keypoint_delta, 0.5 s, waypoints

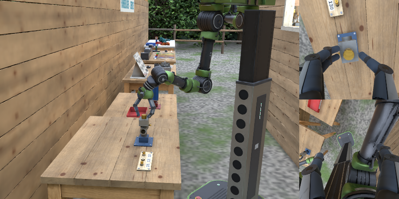R 555 -37 2306, -4 100 1, 86 3 51, 126, tips 0 -75 146, 12 74 147, -12 74 147. L -26 530 1617, -7 98 -18, -95 0 32, 46, tips 0 32 145, 12 -31 147, -12 -31 146. Base. Camera 1544, 0 27 96, 100 -1 0

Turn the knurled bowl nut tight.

R500500500 L489503501515499465529500530t500500500i500500500m500500500 B500500500
